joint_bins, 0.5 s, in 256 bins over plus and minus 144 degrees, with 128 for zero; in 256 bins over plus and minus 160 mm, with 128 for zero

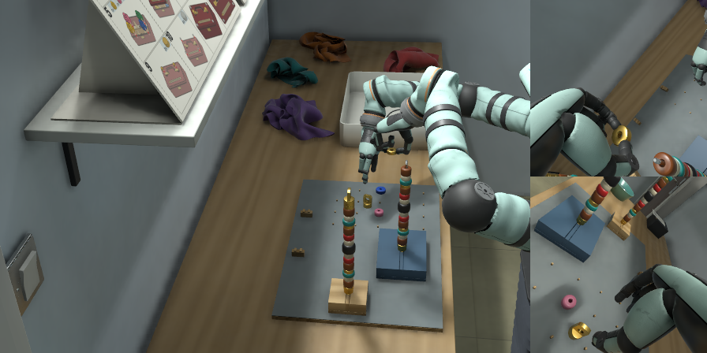R joints 76 66 -34 94 129 -92 -4, 589 -205 111, 0 0 -100, 30 95 0, 28, tips 13 11 104, 13 67 105, 5 36 63. L joints 130 51 -65 99 122 -110 106, 534 8 299, -4 -6 -100, -98 17 3, 9, tips 14 -24 91, 15 -52 91, 5 -38 53. Torso joints 99. Base. Camera 516 1463 1176, 17 -83 -54, -98 -17 -5

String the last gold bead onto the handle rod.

128 128 128 128 128 128 128 90 128 128 128 128 128 128 128 128 128 126 130 130 135 126 131 127 0 128 128 128 128 128 128 128 128 128 128 128 128 128
